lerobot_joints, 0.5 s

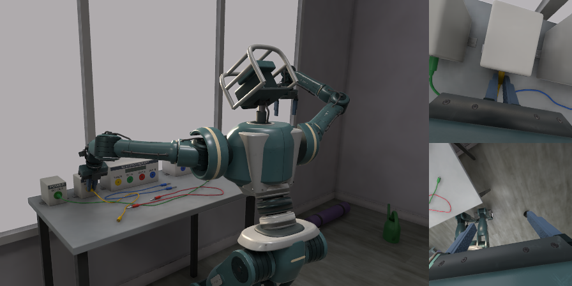R joints 165 62 -135 89 -61 115 -160, 360 -421 365, 0 0 -100, 0 -100 0, 110. L joints 103 67 -117 76 90 -55 22, 555 507 51, 38 7 -92, 20 -98 0, 12. Torso joints 274. Base. Camera -910 749 562, 84 -50 -21, -51 -86 2
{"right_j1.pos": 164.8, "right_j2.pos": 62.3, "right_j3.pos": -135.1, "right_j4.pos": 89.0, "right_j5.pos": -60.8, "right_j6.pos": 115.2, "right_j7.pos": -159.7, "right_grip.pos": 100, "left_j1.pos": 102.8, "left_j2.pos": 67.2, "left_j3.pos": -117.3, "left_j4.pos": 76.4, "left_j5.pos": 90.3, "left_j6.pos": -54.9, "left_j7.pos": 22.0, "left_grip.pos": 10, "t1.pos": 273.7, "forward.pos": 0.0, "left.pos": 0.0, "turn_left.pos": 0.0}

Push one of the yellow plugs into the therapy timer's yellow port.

{"right_j1.pos": 164.3, "right_j2.pos": 61.9, "right_j3.pos": -135.1, "right_j4.pos": 88.6, "right_j5.pos": -60.7, "right_j6.pos": 114.9, "right_j7.pos": -159.9, "right_grip.pos": 100, "left_j1.pos": 101.8, "left_j2.pos": 65.7, "left_j3.pos": -116.6, "left_j4.pos": 74.2, "left_j5.pos": 90.4, "left_j6.pos": -53.1, "left_j7.pos": 21.5, "left_grip.pos": 0, "t1.pos": 273.6, "forward.pos": 0.1, "left.pos": 0.0, "turn_left.pos": 0.0}
